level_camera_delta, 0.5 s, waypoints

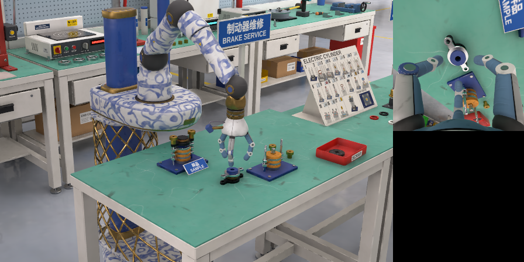R 135 764 1781, 0 100 1, 28 -1 96, 68, tips 0 -42 146, 36 21 147, -37 21 146. Base. Camera 848, 0 35 94, 100 -1 0

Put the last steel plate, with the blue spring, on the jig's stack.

R494520497499500500499t500499500i500500500m500500501 B500500500
